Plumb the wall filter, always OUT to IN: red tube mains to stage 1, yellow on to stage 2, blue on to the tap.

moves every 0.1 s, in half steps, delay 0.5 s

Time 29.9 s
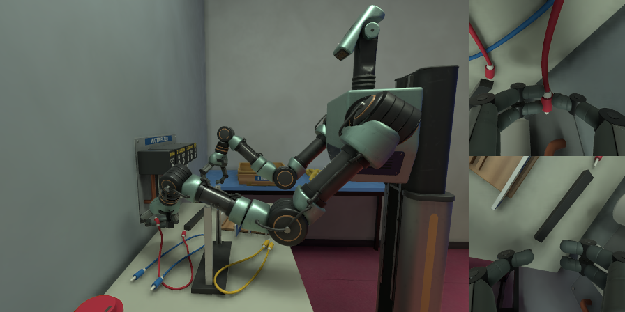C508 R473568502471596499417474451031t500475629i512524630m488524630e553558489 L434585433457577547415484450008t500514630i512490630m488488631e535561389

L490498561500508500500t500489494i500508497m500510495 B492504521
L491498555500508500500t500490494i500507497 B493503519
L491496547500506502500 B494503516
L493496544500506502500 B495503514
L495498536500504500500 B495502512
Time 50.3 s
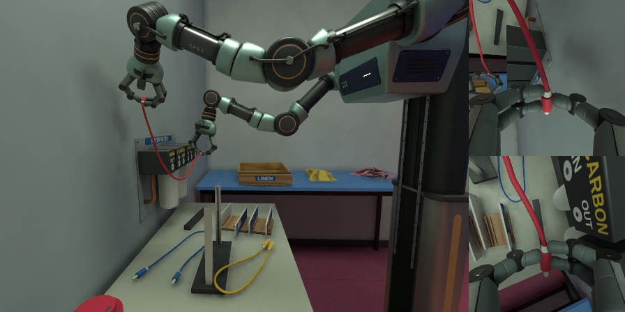C508 R464532488477597496407479531007t500485630i512508631m488511631e553501488 L433485421464568564407476472008t500514630i512490631m488488631e530472377

R514474487508462500500 L534510477496478489500
R518476480511446502500 L547526470494470483500
R521482473511436506500 L558540464495462476500t500489494i500508496
R519486472512432508500 L565546458495456475500t500488492i500509495m500512494
R519488472512432508500 L566548456496454472500t500487491i500510494m500513493
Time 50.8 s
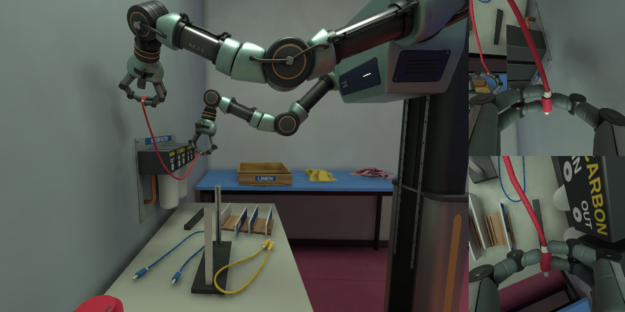C508 R464530488477597496405478524007t500485630i512508631m488511631e553501487 L434485420463569562408478469008t500514630i512490631m488488631e531474377

R518486470510432508500 L568546455500454469500t500486491
R518486470508430509500 L568546455502452471500
R517486474506430511500 L567540458505452473500
R518486476507428513500 L565536460509452474500
R518488478507430513500 L562530463511452475500
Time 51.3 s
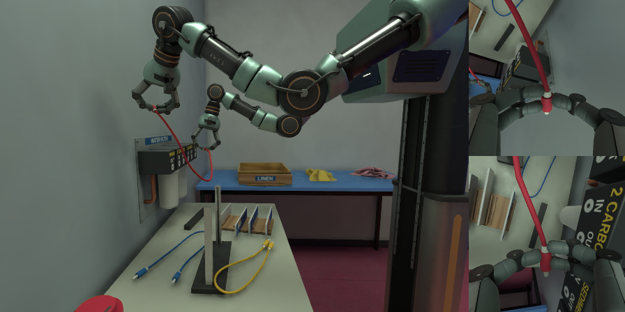C508 R468526482475597493407474473007t500485630i512508631m488511631e556503484 L447494411459579546419492442008t500514630i512490631m488488631e541491379

R518490480504434511500 L557526470512456479500
R516492480504438511500 L552522473513460483500
R513496485504456509500 L541516479510472490500
R510496488503472505500 L529512484505482495500t500489494i500508496m500511495
R507496493 L516506490m500510495
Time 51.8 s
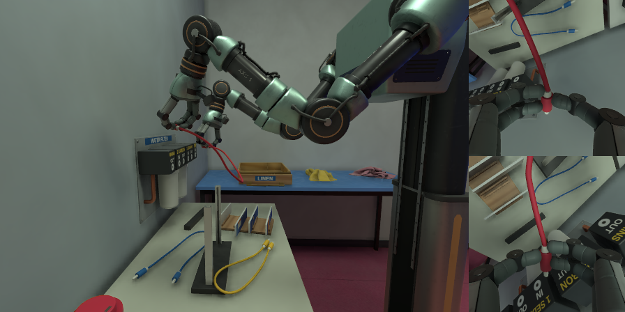C508 R472523475473595483447471421007t500485630i512508631m488511631e559505482 L465506399462587533453513412008t500514630i512490630m488488631e553503378

R504496497500496500500
R502498500
hold
L502498502
hold
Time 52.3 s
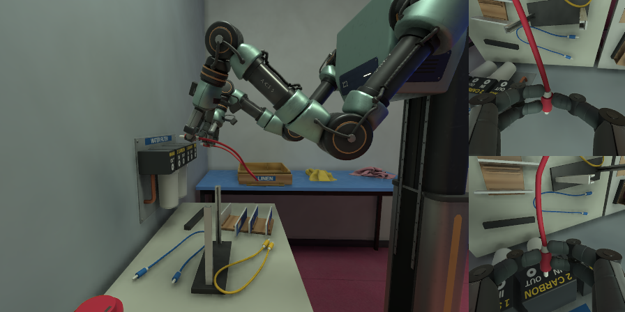C508 R475522470474593476486471405007t500485630i512508631m488511631e560506482 L476511393463588529482524405008t500514630i512490631m488488632e560509375

hold
B502494499
B505481496
B509465492
B512454489
B514447488
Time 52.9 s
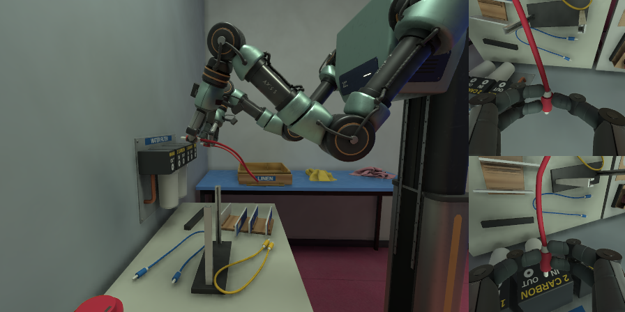C508 R475522470475593475487471405007t500485630i512508631m488511631e560506482 L476512393463588529481524405008t500514630i512490631m488488632e560509375

B514445487
B513451488
B510462491
B506476495
hold
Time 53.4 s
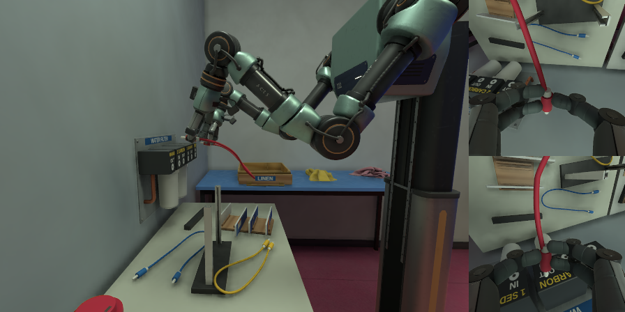C508 R473522493474594476484471406007t500485630i512508631m488511631e557506503 L470512416464588531478524405008t500514630i512490631m488488632e555509396

R503496487502500502500
R502496491 L504498489502500500500
L502498498
hold
hold
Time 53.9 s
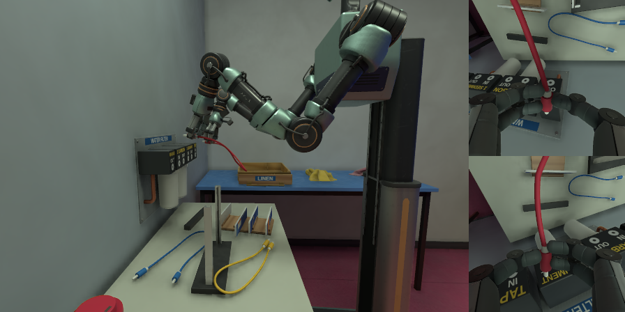C508 R471522516473593476481471406007t500485630i512508631m488511631e556506522 L466512439465588531476523406008t500514630i512490631m488488632e550509415

hold
hold
hold
L503498495
L502498500
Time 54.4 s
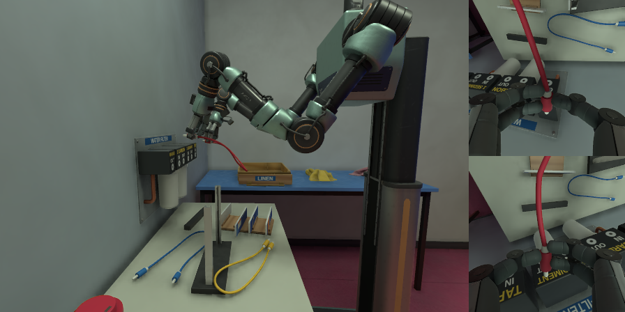C508 R471522515473593477481471406007t500485630i512508631m488511631e556506522 L466512438465588532476524406008t500514630i512490631m488488632e550509415

hold
hold
hold
hold
hold
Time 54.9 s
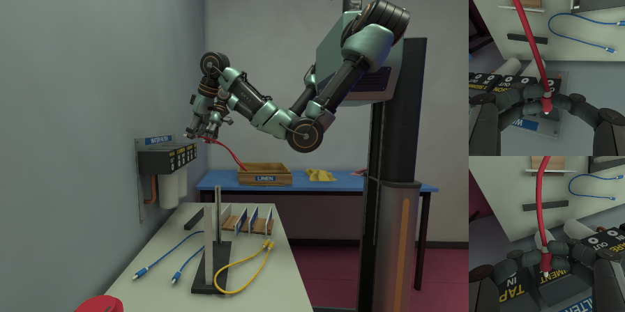C508 R471522514473593477481472406007t500485630i512508631m488511631e556506522 L467512437465588532476524406008t500514630i512490631m488488632e550509415

hold
hold
hold
R502506491500498498500 L505508503
R500514482499494496500 L506522509504498497500
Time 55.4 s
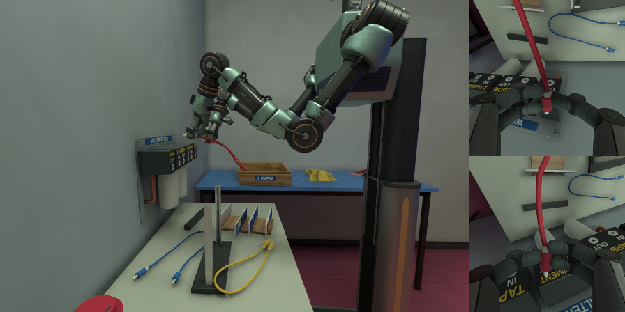C508 R471522515473593477481471406007t500485630i512508631m488511631e556506522 L467512438465588532476524406008t500514630i512490631m488488632e550509415

R497526474498490492500 L502544512507496494500
R490536471498486490500 L495562513513492491500
R489542466500484488500 L490574518516490489500
R490544461501482487500 L487578525516488490500
R490542459502482489500 L489572527513486493500t500489493m500511494
R484538462504482491500 L491562524511488494500t500487492i500509495m500512494
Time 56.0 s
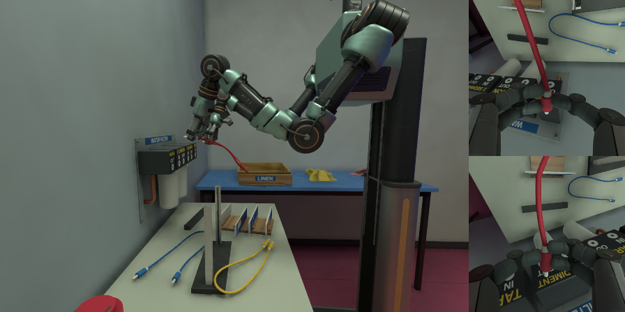C508 R470525511477594475484471406007t500485630i512508631m488511631e555506520 L467517439466588533478527406008t500514630i512490631m488488632e552510415

R481524475503486493500 L487536517507492494500t500486491i500510494m500513493
R478510490 L481516508t500487492i500509495m500512494
R485500499 L486502503t500488492
R496498501 Lt500489493i500508495m500511494
hold
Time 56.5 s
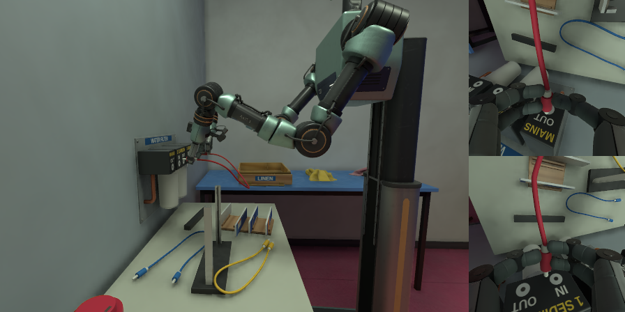C508 R467537501491596474497474404007t500485630i512508631m488511631e549500514 L463536446470586541491540409008t500514630i512490631m488488632e556512415

hold
hold
hold
L500498502
L498498502
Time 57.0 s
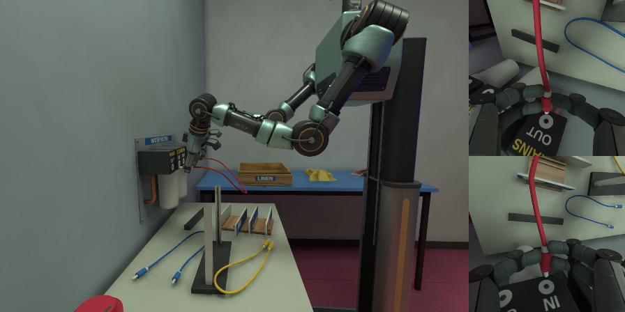C508 R463539500493596474499474403007t500485630i512508631m488511631e546497514 L460539447470586542493541409008t500514630i512490631m488488632e554511415

hold
hold
L504498499
hold
hold
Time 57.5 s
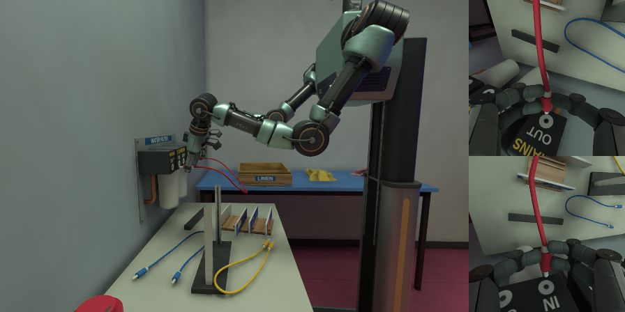C508 R463539500493596474499474403007t500485630i512508631m488511631e546497514 L460539447470586542493541409008t500514630i512490631m488488632e554511415

hold
hold
hold
hold
hold
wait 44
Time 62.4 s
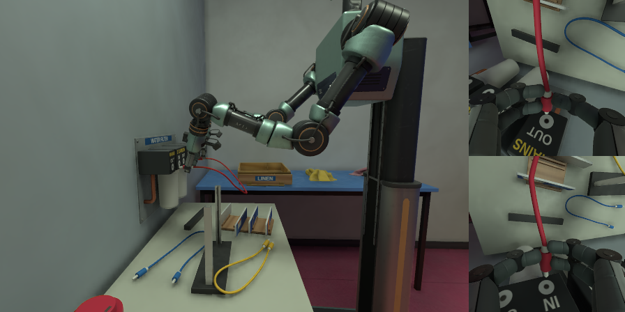C508 R463539500493596474499474403007t500485630i512508631m488511631e546497514 L460539447470586542493541409008t500514630i512490631m488488632e554511415

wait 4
L492496500
R500498500 L482496500500500502500
R492498502502500498500 L476496501
R482496502 L476498501
R476496501 L476498501
R476498501 L476498501
R478498501 L476496501
R476496501500500500500 L474496501t500488492i500509495m500512494
R474498501 L469496500t500487491i500510494m500513493
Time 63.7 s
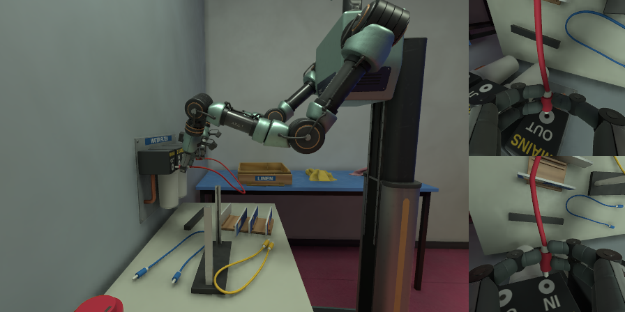C508 R460539500494597475499475403007t500485630i512508631m488511631e543495515 L454539447470586542493542409008t500514630i512490631m488488632e550509414

R470498502 L467498501t500485490i500511494m500514492
R468500503 L469496500
R462500502
R468500503 L480496500
L488496500
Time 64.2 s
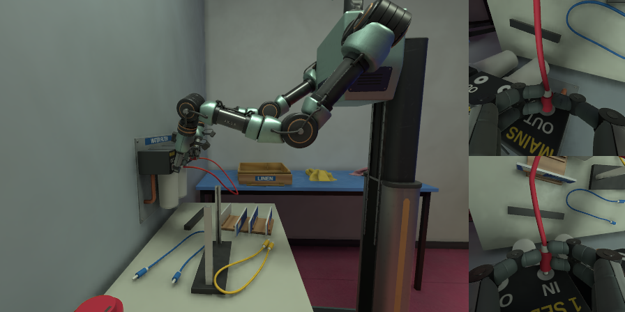C508 R455539500495597475498475403007t500485630i512508631m488510631e537486517 L451539447471586542493542409008t500514630i512490630m488488631e544505414

R484498501 L498498500
R492498502 L504498501
R500498502 L506498501500500500500
R508498500
R508498500
